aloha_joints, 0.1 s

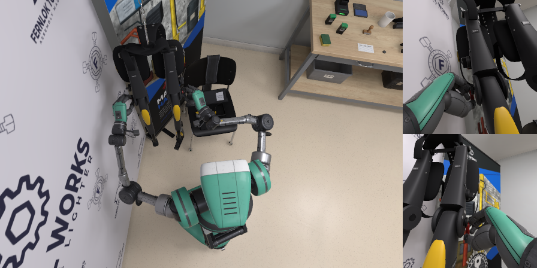R joints 106 35 -66 115 19 -71 100, 574 8 1295, 75 49 -44, 61 -29 74, 9, tips 15 36 124, 21 64 126, 4 56 123, -13 56 122, -28 58 109. L joints 70 49 -12 97 73 -49 22, 627 257 1298, 62 -62 -48, -65 -6 -76, 7, tips 14 -37 123, 20 -62 126, 4 -56 124, -12 -54 122, -28 -56 110. Torso joints 209. Base. Camera -19 242 2409, 30 -20 -93, -39 -92 7
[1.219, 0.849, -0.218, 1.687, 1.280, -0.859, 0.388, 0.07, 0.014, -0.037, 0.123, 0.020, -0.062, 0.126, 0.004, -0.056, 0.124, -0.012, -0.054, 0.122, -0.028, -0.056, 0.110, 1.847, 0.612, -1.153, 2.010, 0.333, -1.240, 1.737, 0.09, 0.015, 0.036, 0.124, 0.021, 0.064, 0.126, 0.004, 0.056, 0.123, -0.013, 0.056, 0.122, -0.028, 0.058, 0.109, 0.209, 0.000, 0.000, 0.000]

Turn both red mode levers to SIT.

[1.099, 0.826, -0.165, 1.726, 1.314, -0.653, 0.267, 0.00, 0.017, -0.048, 0.120, 0.021, -0.052, 0.123, 0.005, -0.053, 0.122, -0.012, -0.054, 0.122, -0.028, -0.057, 0.110, 1.806, 0.639, -1.210, 2.040, 0.098, -1.158, 1.788, 0.01, 0.019, 0.058, 0.115, 0.020, 0.046, 0.120, 0.004, 0.053, 0.123, -0.013, 0.055, 0.122, -0.028, 0.057, 0.109, 0.210, 0.000, 0.000, 0.000]
